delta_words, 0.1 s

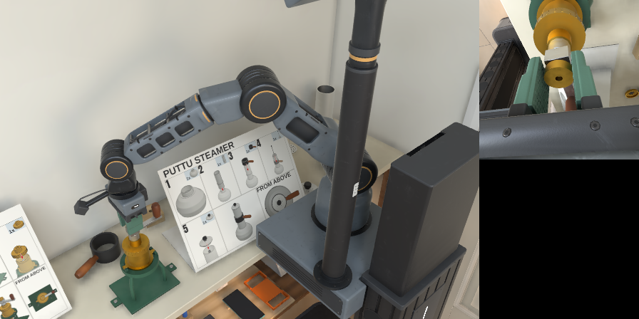R -279 810 835, 1 100 0, -61 1 79, 27. Base. Camera 1040, -1 60 80, 100 2 0

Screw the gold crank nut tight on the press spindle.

R right 0 cw 1 open 12 B500500500
